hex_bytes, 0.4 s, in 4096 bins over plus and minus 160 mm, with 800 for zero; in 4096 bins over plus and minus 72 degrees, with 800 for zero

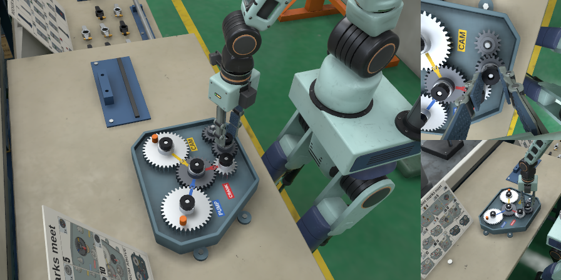R 90 727 653, 0 100 0, 71 -1 70, 31. Base. Camera 828, 5 75 65, 100 -7 0

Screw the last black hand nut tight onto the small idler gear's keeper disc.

800800800800800800AAA800800800
